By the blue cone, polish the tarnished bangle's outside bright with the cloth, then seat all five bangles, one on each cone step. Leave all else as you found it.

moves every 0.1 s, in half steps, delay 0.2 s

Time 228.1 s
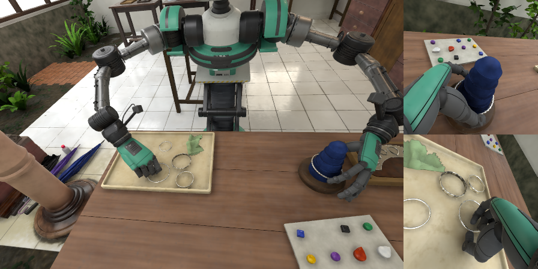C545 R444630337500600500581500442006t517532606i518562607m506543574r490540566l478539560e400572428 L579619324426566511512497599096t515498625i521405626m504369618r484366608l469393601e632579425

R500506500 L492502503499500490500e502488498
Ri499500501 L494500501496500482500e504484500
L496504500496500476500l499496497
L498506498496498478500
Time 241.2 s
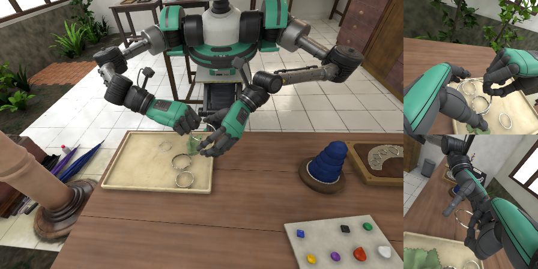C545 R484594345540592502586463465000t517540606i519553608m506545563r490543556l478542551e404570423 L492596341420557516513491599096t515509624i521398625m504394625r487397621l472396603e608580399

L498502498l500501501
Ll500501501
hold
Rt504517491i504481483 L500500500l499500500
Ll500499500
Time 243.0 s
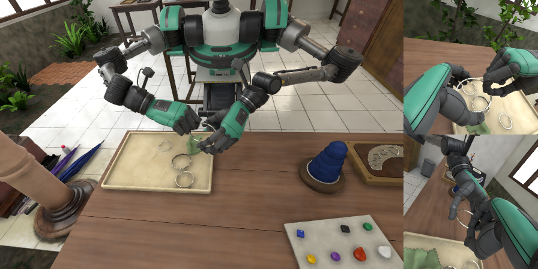C545 R484594345540592502586463464000t517540607i519553608m506545563r490543556l478542551e404570423 L492596341420558516513491599059t514488624i521414626m504413625r487414621l472411609e608580399

Lt502509500
Lt502505500i500499500r500499500
R500500500 L500498500
hold
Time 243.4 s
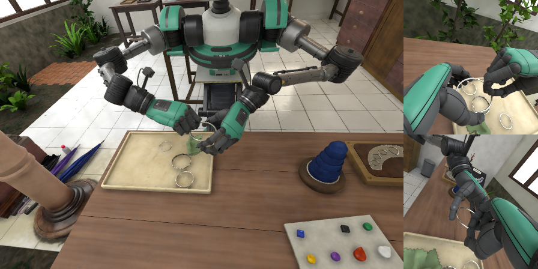C545 R484594345540592502586463465000t517540607i519553608m506545563r490543556l478542551e404570423 L492596341420557516513491599071t515497624i521411626m504411625r487411621l472409609e608580399

Lt500499500i500501500r500504500l501504501
Lt500493500i500503500m500502500r500506500l501506501
Lt500487500i500506500m500503500r500505500
Lt500482500i500509500m500505500
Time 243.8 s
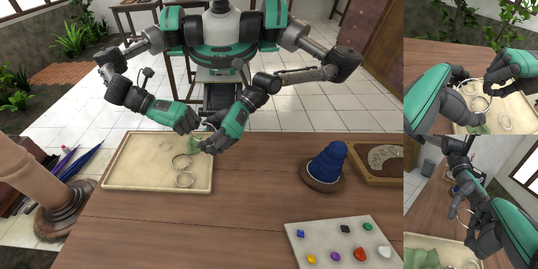C545 R484594345540592502586463465000t517540607i519553608m506545563r490543556l478542551e404570423 L492596341420557516513491599071t516498624i521412625m504411625r487413621l473412609e608580399

Lt500488500i500505500m500503500
Lt501493500i500505500m500505500r500504500l500503500
Lt502497500i500504500m500503500r500505500l500505500
Lt502499500i500503500
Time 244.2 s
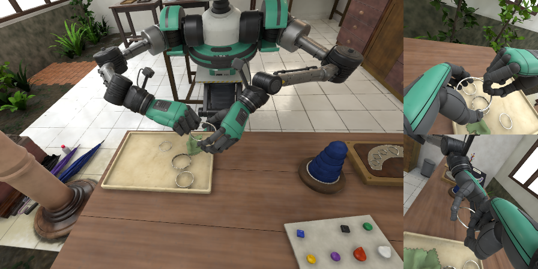C545 R484594345540591502586463464000t517540607i519553608m506545563r490543556l478542551e404570423 L492596341420557516513491599057t514489624i521416625m504417625r487418621l473416610e608580399

Lt502500500
Li500502500m500499500
Lt502499500i500501500
Lt501499500
Lt500499500i500499500m500501500
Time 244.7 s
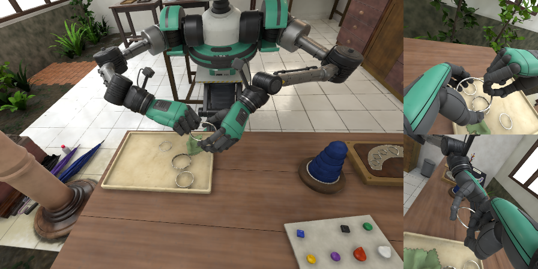C545 R484594345540591502586463465000t517540607i519553608m506545563r490543556l478542551e404570423 L492596341420557516513491599060t514493624i521416625m504418625r488422621l473420610e608580399

Li500499500m500501500
Lt500499500i500501500
Li500501500
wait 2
Lt500504500i500494500m500494500r500494500l500494500
Lt501511500i500486500m500487500r500483500l500488498
Lt502516500i500482500m500482500r500480500l500484496
Lt502516498i500490500m500485500r500483500l500487495
Lt500506499i500495500l500492497
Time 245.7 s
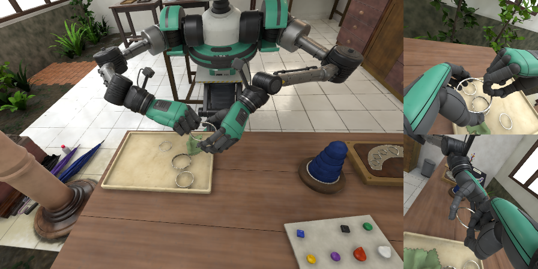C545 R484594345540592502586463465000t517540607i519553608m506545563r490543556l478542551e404570423 L492596341420557516513491599078t514500624i521406626m504409625r487410622l473411609e608580399

Lt499500500r500496500l500495498
hold
hold
L502496504
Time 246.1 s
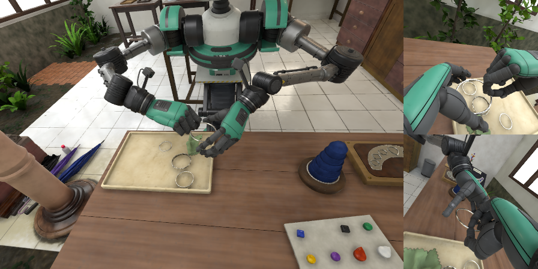C545 R484594345540592502586463465000t517540607i519553608m506545563r490543556l478542551e404570423 L492596341420557516513491599096t515510624i521397625m504398625r487397622l473400604e608580399

L505492506
L507488507
Rt505516491i505481482 L507488507
hold
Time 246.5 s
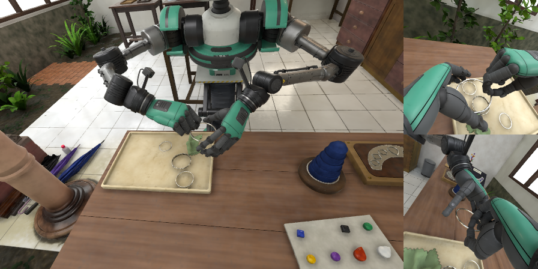C545 R484594345540592502586463465000t517540607i519553608m506545563r490543556l478542551e404570423 L493595342420558516513491599096t515509624i521397625m504398625r487397622l472398603e608580399

hold
hold
Lt500493500i500506500m500505500r500505500l500501501
Lt500488500i500512500m500511500r500510500l500506503
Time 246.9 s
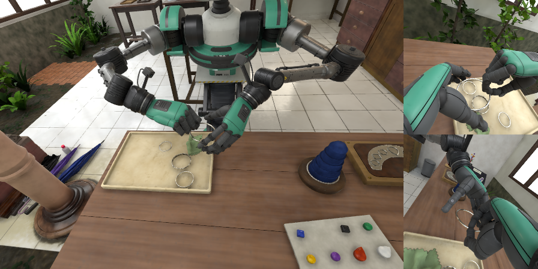C545 R484594345540592502586463465000t518540607i519553608m506545563r490543556l478542551e404570423 L493594342420558516513491599096t515509624i521397625m504398625r487397622l472398603e609579399

Lt500488500i500512500m500512500r500511500l500507503
Lt500499500i500499500m500499500r500504500
Lt500497501i500500501m500496500
Lt501491502i500504502m500498500l499498499
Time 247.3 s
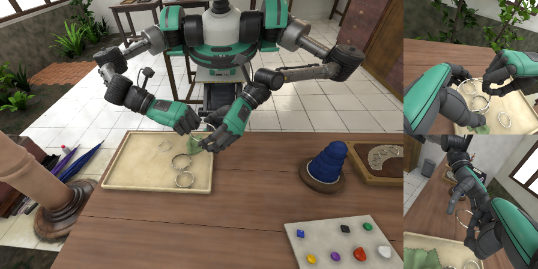C545 R484594345540592502586463465000t518540607i519553608m506545563r490543556l478542551e404570423 L493594342420558516513491599075t515497624i521406625m504409625r487408622l473406607e609579399

Lt501486501i500507501m500502500
Lt501490501i500507501
Lt500490499i500510500m500504500r500503500l499499500
Li500511500m500504500r500504500
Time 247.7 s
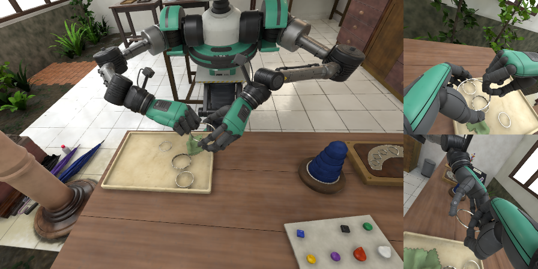C545 R484594345540592502586463465000t518540607i519553608m506545563r490543556l478542551e404570423 L493594342420557516513491599071t515491626i521405626m504406625r487407622l473409608e609579399

Lm500504500l499500500
Lt501489499i500513501m500504500r500504500l500503501
Lt501488499i499515501m500505500r500504500l500504501
Lr500504500
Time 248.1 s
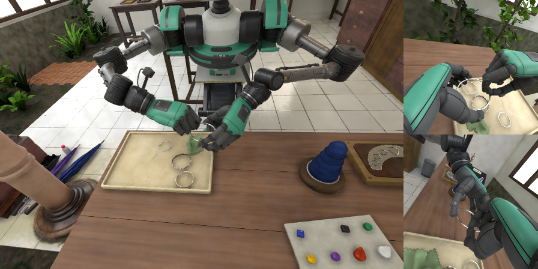C545 R484594345540592502586463465000t518540607i519553608m506545563r490543556l478542551e404570423 L493594342420557516513491599067t515491625i521405625m504411625r487411622l472409609e609579399

Lt500491499i499513500r500503500l500502500
Lt501491499i500509500m500492500r500492500l502493498
Lt501490499m500492500r500492500l501493498
Lm501492500r500492500l499494498
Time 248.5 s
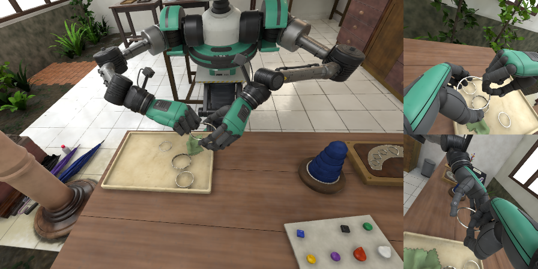C545 R484594345540592502586463465000t518540607i519552608m506545563r490543556l478542551e404570423 L493594342420557516513491599063t515490625i520410625m504414625r487415622l472413609e609579399

Lm500492500r499492499l498497499
Lm500492500r499492499
Lm500492499r499492499
Lt500490500m500492499r500492498l500497499
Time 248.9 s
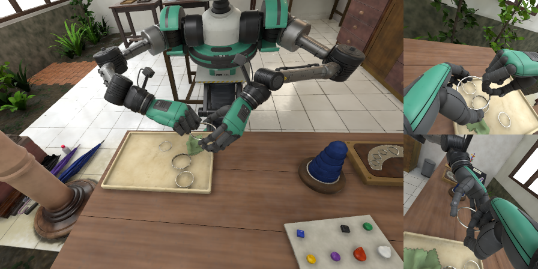C545 R484594345540592502586463465000t518540607i519552608m506545563r490543556l478542551e404570423 L493594342420557516513491599069t515490624i521409625m504402626r487403622l472406607e609579399

Lm500492499r500492498
Lm500492499r499492498l500498499
Rt503516492
hold
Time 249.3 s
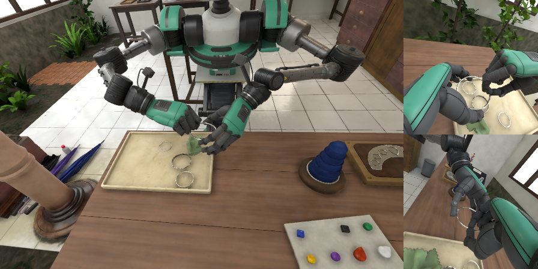C545 R484594345540592502586463465000t518540607i519552608m506545563r490543556l478542551e404570423 L493594342420557516513491599075t515490625i521409625m504391624r486391619l472403606e609579399

hold
Rt502508496i503489491 Lm500488496r499486494l499495498
Rt501500500i500499500
Rt500499500i500501500 Lm500490497r499487494l499495498
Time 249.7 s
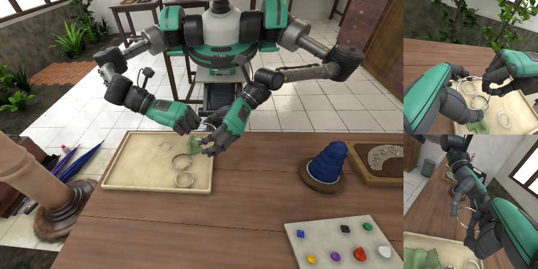C545 R484594345540592502586463465000t518540607i519553608m506545563r490543556l478542551e404570423 L493594342420557516513491599076t515490625i521409625m504388624r485388618l472403606e609579399

Rt500498500i500502500 Lm500494498r500492495l498495497
Rt500497500i500503500 Lm500495499r500493496l498496497
Rt500496500i500503500 Lm500495499r500495497
Rt500493500i499508500m500499504r500500503l501498502
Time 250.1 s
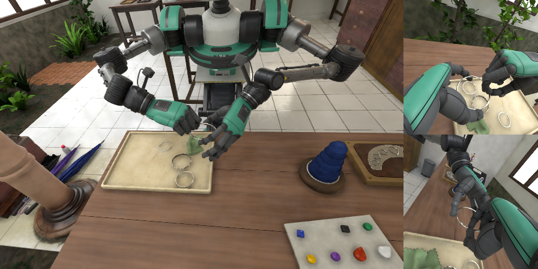C545 R484594345540592502586463465000t518538607i519554608m506545563r490543556l478542551e404570423 L493594342420557516513491599083t514490625i521409625m504373620r484370610l470398604e609579399

Rt500495500m500500506r500499504l501497503
Rm500500506r500498507l500499504
Rm500500506l500499504
R498496500m500499505r500501503 L506498499
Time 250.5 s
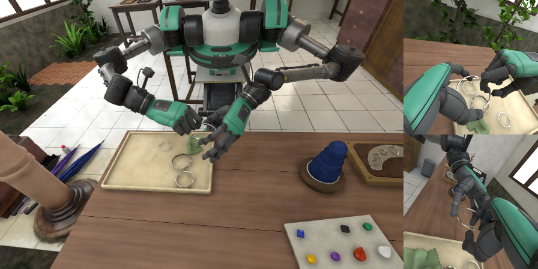C545 R484594345540592502586463465006t518532607i518562608m506545568r490542559l479539554e404570423 L493594342420557516513491599085t514490625i521409625m504370619r484367609l469398603e609579399

R496488500m500500502r500500502l501500502 L518496496
R488480501m500500501r500500502l501500502 L537494492
R478474502m500499501 L557492488
R474482503500500502500m500499501l500500502 L573490485
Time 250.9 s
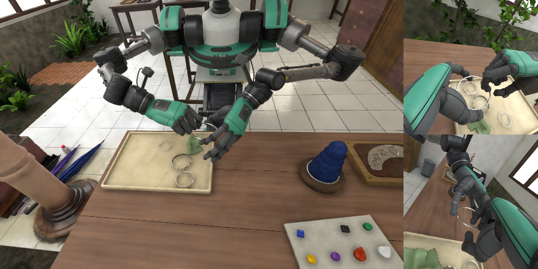C545 R483592345540592502586463465007t518531607i518563608m506544573r490541564l479539557e404570423 L495594342420558516513491599085t514490625i521410625m504370619r484367609l469398603e611579401

R480502502501502506500m500500501r500499501 L583490482
R482526502501506514500 L587490481e544482538
R478548500500508520500t499500499 L587490481
R470564501501512528500 L587488481
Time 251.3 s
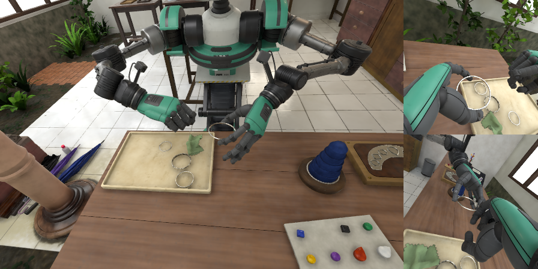C545 R478591345538593502587465464007t518531607i518563608m507544574r490540566l478539559e402569424 L511592338420557515513491599085t514490625i521410625m504370619r484367609l469397603e620576408

R464580502501514534500e489492513 L585490481
R462582500501514534500e493490509 L586490479500500498500
R464582500501514530500 L586492479
R470572499500510524500 L587494481500500498500
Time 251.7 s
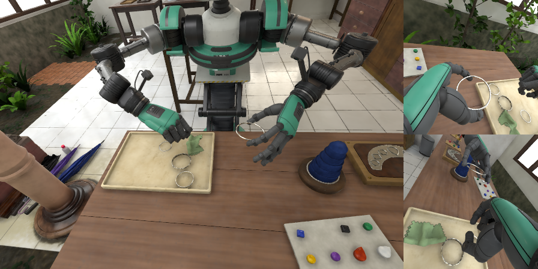C545 R471606345518598500588484456007t517532606i518563608m507544574r490540566l478539559e401568427 L529590334420557515513491599085t514490625i521410625m504370619r484367609l469397603e627574415

R476560500500506518500 L585498481498500496500
R484544500499504512500 L585498481497500494500
R492530501 L587498481497500494500
R496516502500502502500 L587500481498500496500
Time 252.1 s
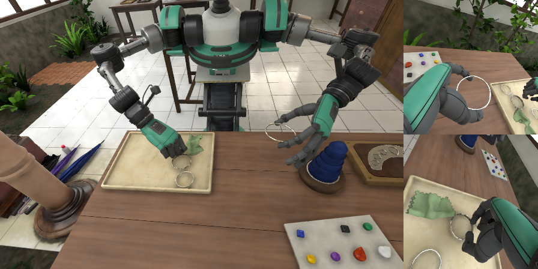C545 R465620345502600500587498450007t517531606i518563608m507544574r490540566l478539559e400569427 L547589330421559514512492599085t514490625i521410625m504370619r484367609l469397603e631573421

L587500481498500496500
L583500482497500494500
L579498482
L565498485498500496500e502492502
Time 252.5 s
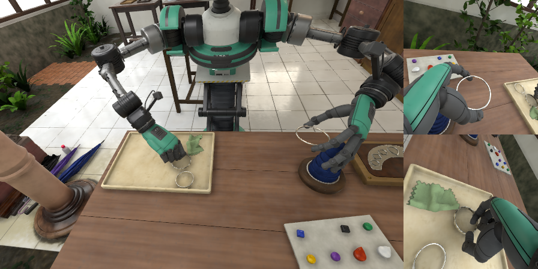C545 R464623345500600500586500449007t517531606i518563608m507544574r490540566l478539559e400570428 L566589326423562513512494599085t514490625i521410625m504370619r484367609l469397603e632572423

L547498489
L527498493
hold
hold
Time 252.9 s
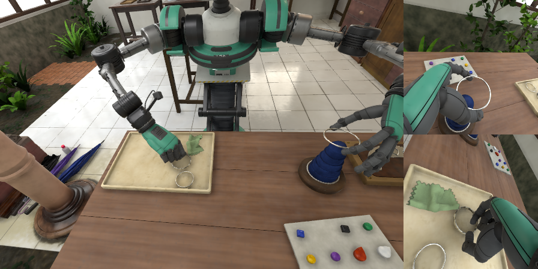C545 R464623345500600500586500449007t517531606i518563608m507544574r490540566l478539559e400570428 L578589323424564512512495599085t514490625i521410625m504370619r484367609l469397603e632571423

hold
hold
R500500500 L500512502502498502500
R500502500 L502528502504500504500
R498506500 L502546504507500505500
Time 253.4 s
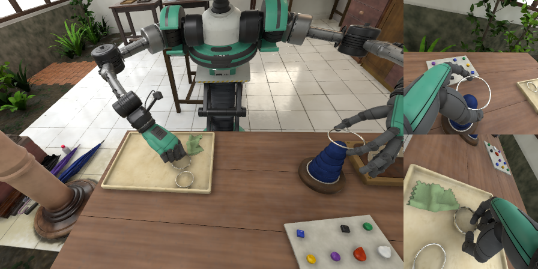C545 R464623345501600500586500449007t517531606i518563608m507544574r490540566l478539559e400570428 L578589323424564512512495599085t514490625i521410625m504370619r484367609l469397603e632571424

R498510502 L502554504509500507500
R496512502 L505558506511502507500
R496512502 L505556506511502507500
R498512502 L504556504509500507500
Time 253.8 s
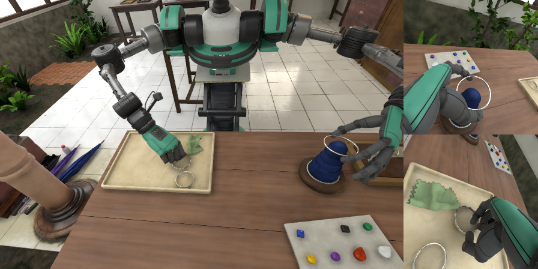C545 R463625345500600500586500449007t517531606i518563608m507544574r490540566l478539559e400571428 L579600324421559517512489599085t514490625i521410625m504370619r484367609l469396603e632575423

R498510502 L502552504507500507500
R498508500 L502538502
R500508500 L504524502
R500508502 L504518500
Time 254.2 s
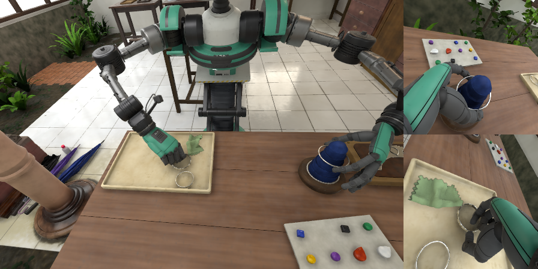C545 R463627346501600500586500449007t517531606i518563608m507544574r490540566l478539559e400571428 L580610325419555520513485598085t514490625i521410625m504370619r484367609l469396603e631578423

R500508502 L502518500
R500508500 L500516502502500500500
R500508500 L500510502
R500506500 L496504502
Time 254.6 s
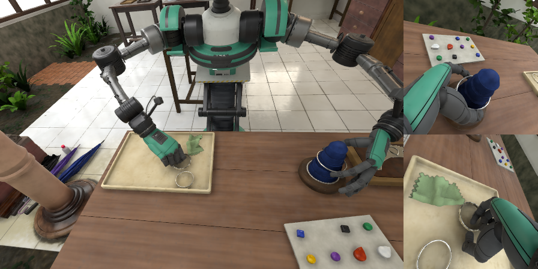C545 R463629346501600500586500449007t517531606i518563608m507544574r490540566l478539559e400572428 L580614325419555519513485598085t514489625i521409625m504370619r484367609l469396603e630580423

R500504500 L492500503500500498500
R500504502 L492500503497500490500e506484501
Re500494498 L496500502496500482500e506482501
R498504502 L496502500496500476500
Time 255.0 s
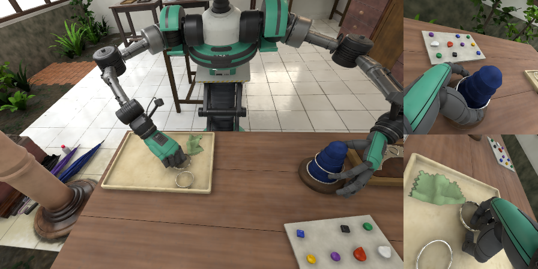C545 R463630345501600500586499449006t517531606i518562608m507544574r490540566l478539560e400573428 L579615325419556520513484598085t514489625i521408625m504370619r484367609l469396602e631579423

L498504500496500476500
L500506500
L502506500499500494500
hold
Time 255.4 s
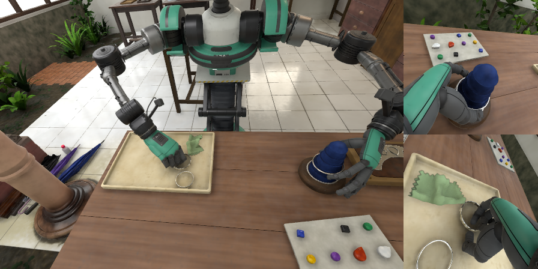C545 R463630345501600500586499449007t517531606i518562608m507544574r490540566l478539559e400572428 L579616325429568518511486598085t514489625i521409625m504370619r484367609l469396602e631576423

hold
hold
Lt497511501i500500501m500499499l499496497
Lt497507502i499503502
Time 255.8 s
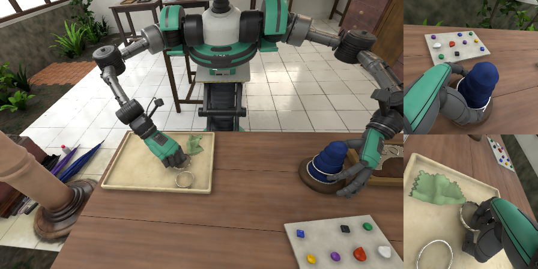C545 R463630345501600500586499449007t517531606i518562607m507544574r490540566l478539559e400572428 L579617325429569518511486598085t514489625i522409625m504370619r484367609l469396602e631577423

Ri499500501 Lt497506501i499505502l499496497
Lt498511498i498504502m500499500r500499500l499496497
Lt499508498i498500501
L498502502t500505499i498495500l499496497
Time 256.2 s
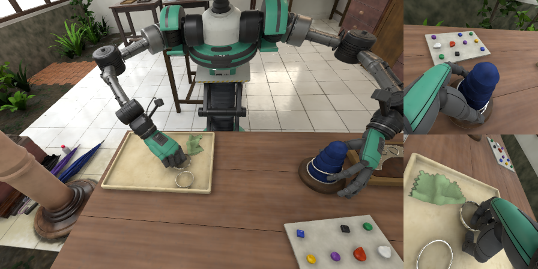C545 R463630345501600500586499449007t517531606i518562607m507544574r490540566l478539559e400572428 L580617325429569517510486598094t511497626i522408627m504369618r484367608l469395602e631577423

R498504500500500502500 Li499489497l499496497
Li500490497l499496497
Li502494498l499496497
Li504494498l499496497
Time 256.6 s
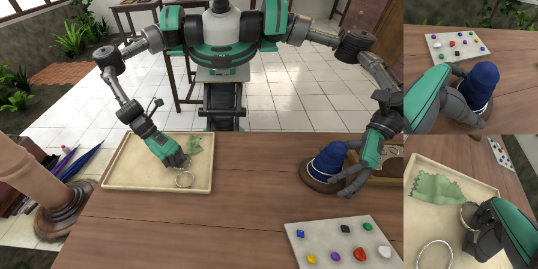C545 R463630345501600500586499449006t517532606i518562607m507544574r490540566l478539559e400572428 L580617325429569518511485598096t511504625i520399626m504368618r484366608l468394601e631577423

Lt501500500i503494498l499496497
Lt501502500i500497499l499496497
Li498500500l499496497
Lt501502499i498503501l499496497
